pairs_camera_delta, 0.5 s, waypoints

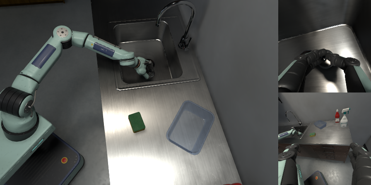R -374 380 564, 71 -9 70, 28 94 -17, 152, tips 0 -92 177, 15 90 178, -15 90 178. L 76 -141 1408, 52 18 84, 9 96 -26, 3, tips 0 14 175, 15 -2 175, -15 -20 178. Camera 1973, 6 -45 -89

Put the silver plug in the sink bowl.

R: position x=+0 y=+0 z=+0 | L: position x=+0 y=+3 z=+6 grip=-3 thumb thumb_x=+0 thumb_y=-7 thumb_z=-3 index index_x=+0 index_y=+0 index_z=-1 middle middle_x=+0 middle_y=+12 middle_z=-4
